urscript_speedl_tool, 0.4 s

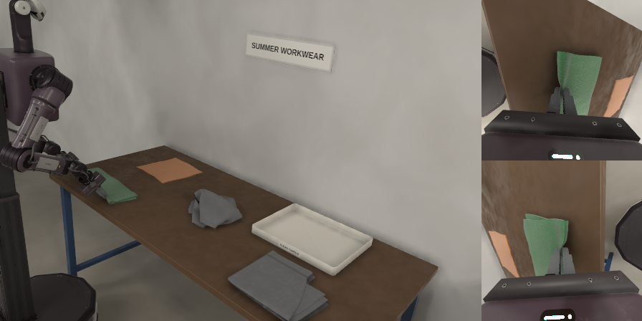R -586 930 1792, 43 81 41, -59 59 -55, 4. L -789 929 2006, 43 81 40, 58 -59 56, 5. Base. Camera 1757, 3 36 93, 100 -8 0

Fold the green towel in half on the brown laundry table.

speedl(in_tool([0.000, -0.001, 0.002, 0.00, 0.00, 0.00]), a=5) # right
rq_move(254) # right
speedl(in_tool([-0.002, 0.000, 0.003, 0.00, 0.00, 0.00]), a=5) # left
rq_move(239) # left
set_base([0.000, 0.000, 0.000])
